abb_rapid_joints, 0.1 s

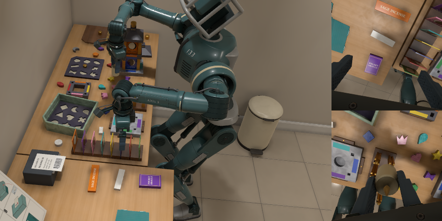R joints 97 29 -86 103 -82 96 55, 426 -80 219, 0 0 -100, 34 -94 0, 35. L joints -29 121 30 100 116 -83 24, 426 385 258, 0 0 -100, 0 -100 0, 110. Torso joints 340. Base. Camera 509 1291 1223, -19 -72 -67, -98 15 12
T_ROB_R: MoveAbsJ [97.3,29.0,-85.6,103.2,-82.1,96.3,55.0], vmax, fine, tool0;
T_ROB_R: g_MoveTo 34.6;
T_ROB_L: MoveAbsJ [-28.7,121.0,29.6,100.1,116.1,-82.9,23.9], vmax, fine, tool0;
T_ROB_L: g_MoveTo 110.0;
Set_torso [340.2];
Set_base [0.0,0.0,0.0];

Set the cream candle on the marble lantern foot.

T_ROB_R: MoveAbsJ [97.9,19.5,-85.3,100.9,-81.4,95.8,62.2], vmax, fine, tool0;
T_ROB_R: g_MoveTo 29.7;
Set_base [-0.1,-0.1,0.0];
